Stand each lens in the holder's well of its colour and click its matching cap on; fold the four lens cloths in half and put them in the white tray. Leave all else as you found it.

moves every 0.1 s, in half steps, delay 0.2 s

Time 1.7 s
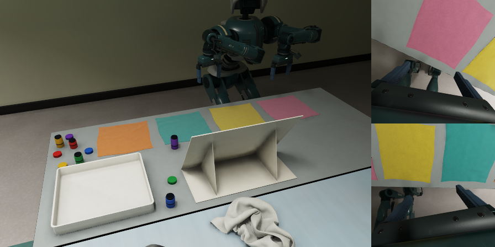C532 R528653602501600500415500448110e589630629 L629666637499600500415499448110e685622687

hold
L502500501500498500500
L508500506500494500500
L515498511500490500500
L522498515500484500500
L530498519500478500500
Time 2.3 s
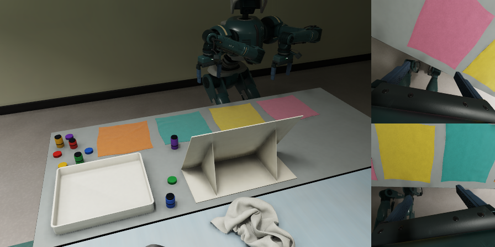C532 R528653602501600500415500448110e589630629 L631666638499600500417499444110e686622688

L539498525500472500500
L545496530500470500500
L547496531500468500500
L545496532502466500500
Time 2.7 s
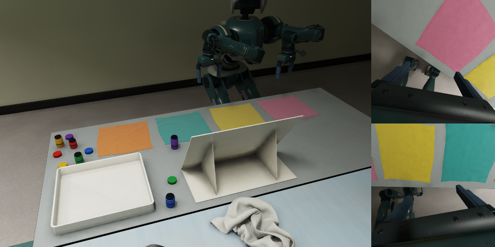C532 R528653602501600500415500448110e589630628 L638666643499600499429499430110e693622694

L547498531502466500500
L547498529500468500500
L545496530500468500500
L545496530500466500500
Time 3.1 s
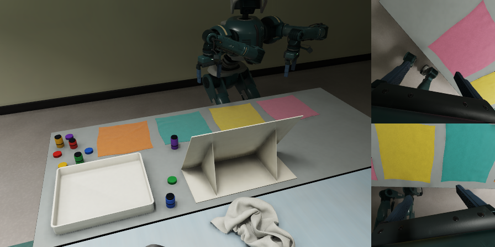C532 R528653602501600500415500448110e589630628 L648665650500600499448499414110e701622702

L547496531502466500500
L547496531502468500500
L547496531500466500500
L547496531500466500500
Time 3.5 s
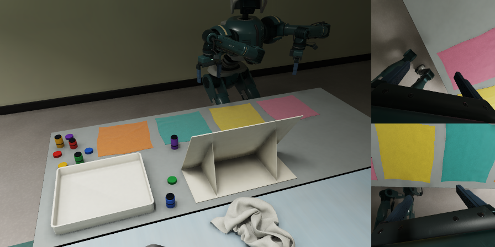C532 R528653602501600500415500448110e589630628 L658664656500600500470500404110e708622711

L548498533500466500500
L547498531502468500500
L545498530502468500500
L544496528500468500500
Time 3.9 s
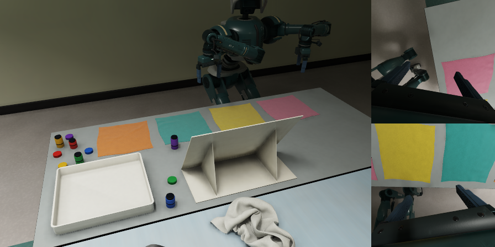C532 R528653602501600500415500448110e589630628 L668664663500600499495499400110e713622722

L545496530500466500500
L547496531500466500500
L547498531502466500500
L545498530502468500500e510494549
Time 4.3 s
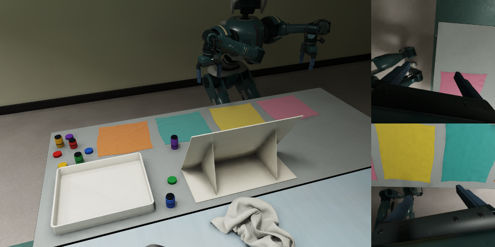C532 R528653602501600500415500448110e589630628 L678663670499600499520499402110e717623733

L545496530500470500500
L540496527500474500500
L535498522500476500500
L527498516501480498500
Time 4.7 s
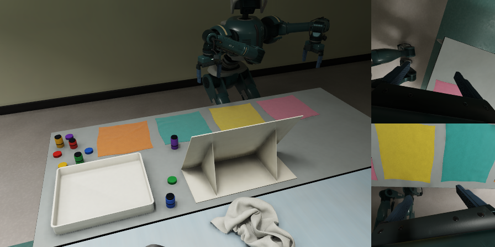C532 R528653602501600500415500448110e589630629 L687662676499600499541500409110e719622743

L520498513501486498500
L512500507500492500500
L507500504500494500500
hold
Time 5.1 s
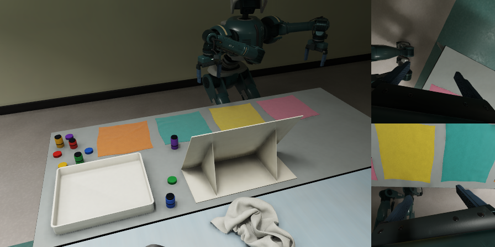C532 R528653602501600500415500448110e589630629 L691662679500600500551500414110e719623747

L500500500500500500500
L500500500
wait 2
R495498497500498502500
R486496493500496506500e500492498
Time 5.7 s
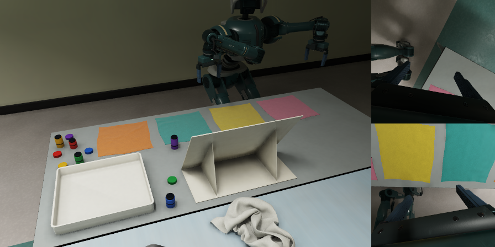C532 R528653602501600500415500448110e589630629 L692662679500600500552500415110e719623747

R472492488499494513500e502480501
R463486485497492519500e498472500
R451482477496488524500e493484496
R439480472497486530500e485504489
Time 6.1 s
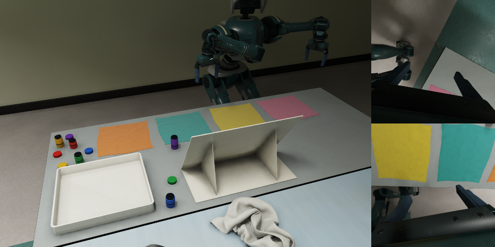C532 R523651599492600498417493444110e589627628 L692662679500600500552500414110e719623747

R432476470496484532500
R430476470496482534500
R432474468496482534500
R432474468496484534500
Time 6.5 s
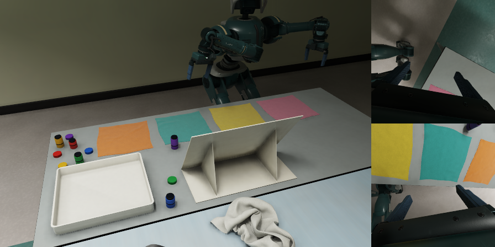C532 R509647593471595493428473435110e585628626 L692662679500600500552500414110e719623747

R432472468494484534500
R434470467494484534500
R438466468496484534500
R443464469501484535500
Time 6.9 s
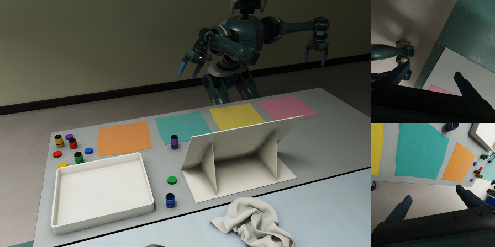C532 R495641586450585485445455429110e580632623 L692662679500600500552500414110e719623747

R449460470503484534500
R455458470505484534500
R458458474507486535500
R460456473507486535500
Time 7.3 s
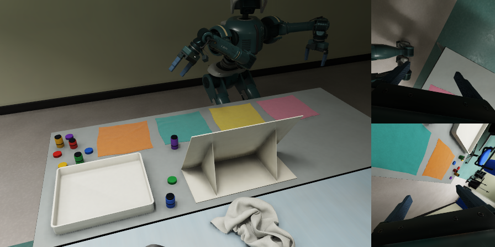C532 R484633579433571479466445423110e576635621 L692662679500600500552500414110e719623747

R464456474506486533500
R466452473506486533500
R466452472507486535500
R466452472507486535500
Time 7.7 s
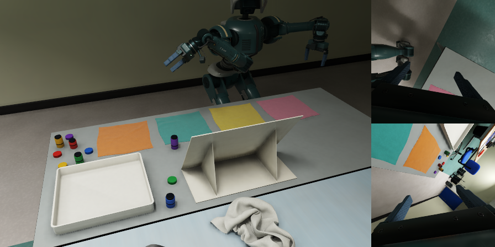C532 R476623573419553475488443418110e571638619 L692662679500600500552500414110e719623747

R468452471507486535500
R474452470507486535500
R478452469509488535500
R482454470509488535500
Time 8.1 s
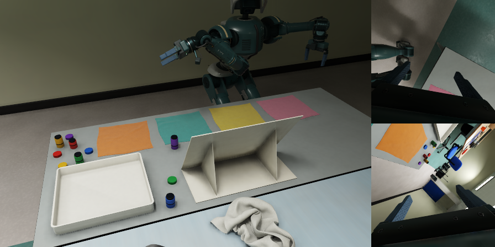C532 R470613567411532468511447416110e566642618 L692662679500600500552500414110e719623747

R486458470511488534500
R491458471513490534500
R495460472513492534500
R497462472513492534500
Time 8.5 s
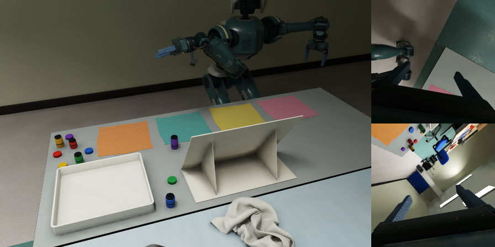C532 R467603560408512463530459414110e561645617 L692662679500600500552500414110e719623747

R501464471513490534500
R502462468513490534500
R504462468513492534500
R505464470513492534500
